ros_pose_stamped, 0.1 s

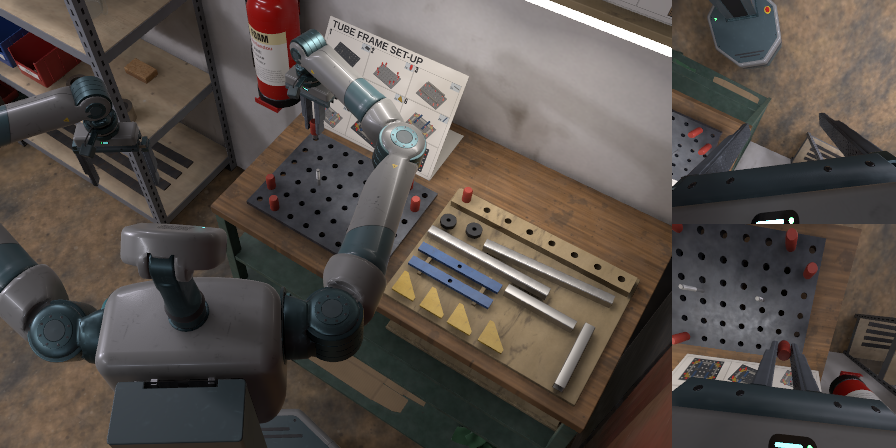R 753 -195 147, -1 0 -100, 59 81 -1, 23. L 525 238 237, 0 0 -100, 0 100 0, 128. Base. Camera -490 -259 1510, 57 1 -82, -2 -100 -2
right_pose: {position: {x: 0.7529, y: -0.1950, z: 0.1467}, orientation: {x: -0.308, y: -0.951, z: 0.003, w: 0.005}}
right_gripper: {position: 0.0232}
left_pose: {position: {x: 0.5247, y: 0.2378, z: 0.2370}, orientation: {x: 0.000, y: -1.000, z: 0.000, w: 0.001}}
left_gripper: {position: 0.1280}
base: {forward: 0.0000, left: 0.0000, turn_left: 0.000}

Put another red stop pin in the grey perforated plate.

right_pose: {position: {x: 0.7675, y: -0.1640, z: 0.1046}, orientation: {x: -0.307, y: -0.952, z: 0.001, w: 0.001}}
right_gripper: {position: 0.0132}
left_pose: {position: {x: 0.5245, y: 0.2378, z: 0.2371}, orientation: {x: 0.000, y: -1.000, z: 0.000, w: 0.000}}
